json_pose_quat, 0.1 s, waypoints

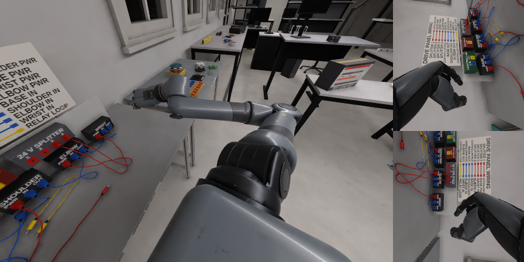R 522 -395 282, 66 -41 -63, 64 74 19, 17, tips 16 23 123, 26 69 125, 6 44 75, -13 40 67. L 519 389 285, 66 41 -64, -64 74 -18, 15, tips 17 -24 123, 25 -69 125, 6 -44 75, -13 -40 66. Base. Head -62 44. Camera 90 -73 597, 34 -63 -70, -88 -47 0
{"right": {"position": [0.522, -0.395, 0.282], "rotation": [0.424, 0.353, 0.831, -0.067], "gripper": 0.017, "thumb": [0.016, 0.023, 0.123], "index": [0.026, 0.069, 0.125], "middle": [0.006, 0.044, 0.075], "ring": [-0.013, 0.040, 0.067]}, "left": {"position": [0.519, 0.389, 0.285], "rotation": [0.421, -0.351, 0.834, 0.067], "gripper": 0.015, "thumb": [0.017, -0.024, 0.123], "index": [0.025, -0.069, 0.125], "middle": [0.006, -0.044, 0.075], "ring": [-0.013, -0.040, 0.066]}, "base": [0.000, 0.000, 0.000], "head": [-1.076, 0.769]}

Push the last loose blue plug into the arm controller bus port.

{"right": {"position": [0.521, -0.395, 0.282], "rotation": [0.427, 0.346, 0.833, -0.066], "thumb": [0.016, 0.024, 0.123]}, "left": {"position": [0.518, 0.390, 0.286], "rotation": [0.421, -0.350, 0.834, 0.067], "thumb": [0.016, -0.025, 0.123], "index": [0.026, -0.070, 0.125], "middle": [0.006, -0.043, 0.074], "ring": [-0.013, -0.041, 0.067]}, "base": [-0.012, 0.001, -0.174], "head": [-1.070, 0.769]}
